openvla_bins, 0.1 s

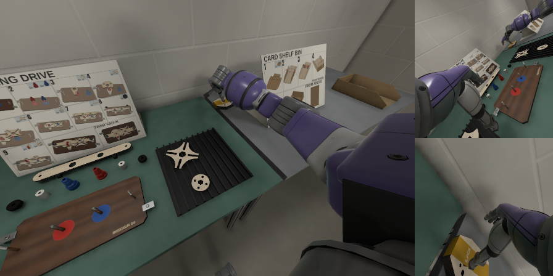R 58 -247 746, 32 29 90, -43 -80 41, 96, tips 16 -11 123, 21 106 124, 4 107 126, -12 107 122. L -468 198 163, 7 41 91, -17 90 -40, 96, tips 15 10 123, 21 -102 125, 4 -104 125, -13 -104 121. Base. Head -34 46. Camera 1288, 0 -70 -72

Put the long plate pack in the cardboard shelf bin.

135 132 128 116 126 124 255 129 128 128 128 128 128 128 128 128 128 128 128 128 128 128 128 128 128 255 128 128 128 128 128 128 128 128 128 128 128 128 128 128 128 128 128
